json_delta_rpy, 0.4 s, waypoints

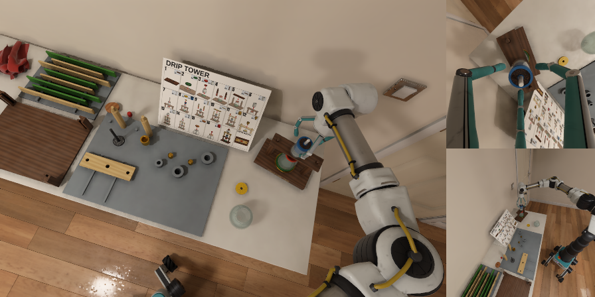R 159 -870 233, 1 0 -100, 62 79 1, 78, tips 0 -45 199, 39 22 200, -40 23 199. Base. Camera 171 -365 1001, 20 -33 -92, -68 -72 10

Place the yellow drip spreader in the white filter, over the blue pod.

{"arm": {"position": {"x": 1.9, "y": 5.3, "z": 65.0}, "grip": 0.45, "thumb": {"thumb_x": 0.0, "thumb_y": -0.2, "thumb_z": 0.0}, "index": {"index_x": 0.0, "index_y": -0.2, "index_z": 0.0}, "middle": {"middle_x": -1.0, "middle_y": 0.7, "middle_z": 0.5}}, "base": {"forward": 0.1, "left": 0.1, "turn_left": 0.0}}
